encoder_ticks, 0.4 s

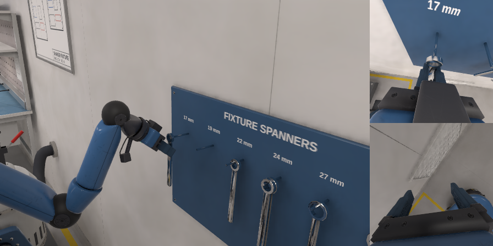R joints 0 0 103 0 -80 -136, 520 -216 896, 39 0 -92, -65 -71 -27, 94. L joints -22 44 112 -17 -109 9, 656 49 1323, 74 0 -67, 0 -100 0, 17. Torso joints 768. Camera 154 -706 1732, 57 75 -33, 80 -60 0
2048,2047,3215,2048,1140,505,94,1797,2551,3317,1852,806,2154,17,768

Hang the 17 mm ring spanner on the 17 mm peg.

2048,2046,3218,2048,1140,506,94,1815,2578,3232,1871,867,2164,1,768
